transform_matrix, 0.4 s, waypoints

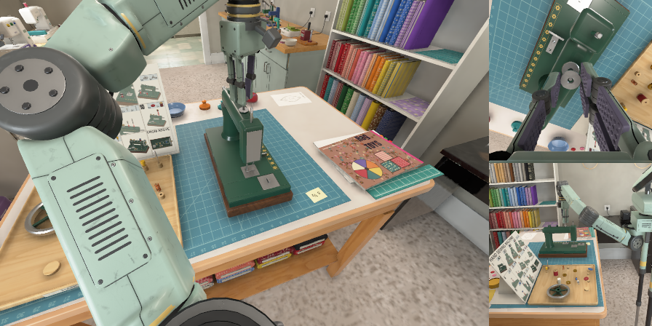R 688 -162 270, 0 0 -100, -50 87 0, 25. Base. Head -17 43. Camera 235 -24 481, 70 -22 -68, -30 -96 0
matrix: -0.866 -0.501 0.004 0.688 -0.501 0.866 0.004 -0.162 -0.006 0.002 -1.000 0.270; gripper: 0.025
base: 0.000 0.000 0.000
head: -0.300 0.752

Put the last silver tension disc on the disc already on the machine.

matrix: -0.865 -0.501 0.004 0.688 -0.501 0.865 0.004 -0.162 -0.005 0.002 -1.000 0.267; gripper: 0.022
